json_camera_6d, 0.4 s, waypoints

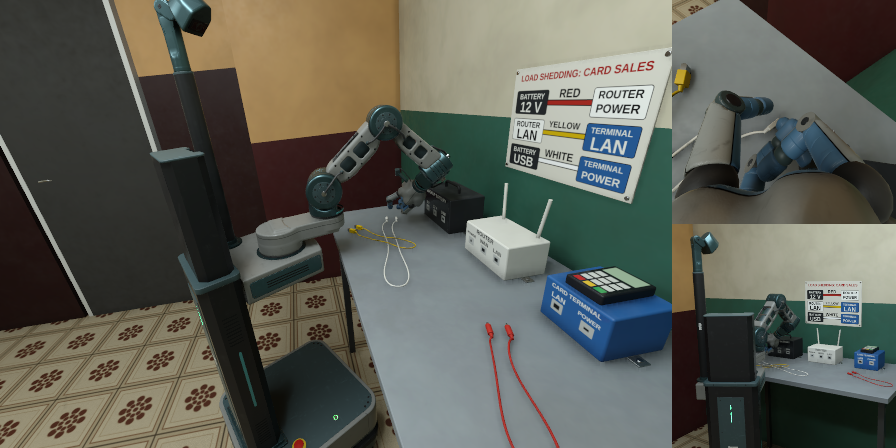R 256 -69 1229, -29 42 86, 96 14 25, 12, tips 0 -32 158, -23 0 97, 0 -1 149, 15 0 128. Base. Camera 497, -10 -92 -39
{"arm": {"position": [0.256, -0.069, 1.229], "rotation": [0.014, -0.895, 0.447, 0.958, 0.140, 0.251], "gripper": 0.012, "thumb": [0.000, -0.032, 0.158], "index": [-0.023, 0.000, 0.097], "middle": [0.000, -0.001, 0.149], "ring": [0.015, 0.000, 0.128]}, "base": [0.000, 0.000, 0.000]}

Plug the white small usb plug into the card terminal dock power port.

{"arm": {"position": [0.264, -0.022, 1.245], "rotation": [0.032, -0.893, 0.448, 0.961, 0.150, 0.231], "gripper": 0.011, "thumb": [0.000, -0.032, 0.158], "index": [-0.023, 0.000, 0.099], "middle": [0.000, -0.002, 0.148], "ring": [0.018, 0.000, 0.125]}, "base": [0.000, 0.000, -0.001]}
